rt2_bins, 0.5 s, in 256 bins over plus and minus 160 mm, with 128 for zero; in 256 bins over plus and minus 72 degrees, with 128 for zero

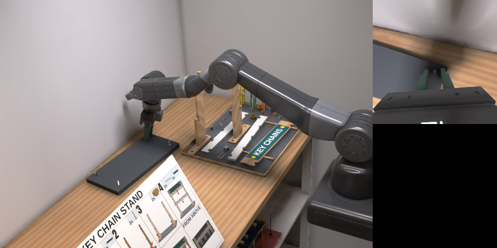R 853 -40 34, 20 7 -98, 30 -95 -1, 30. Base. Camera -242 1352 1107, 47 -72 -51, -86 -51 -8

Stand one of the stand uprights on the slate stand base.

0 101 119 185 124 129 100 172 128 128 128
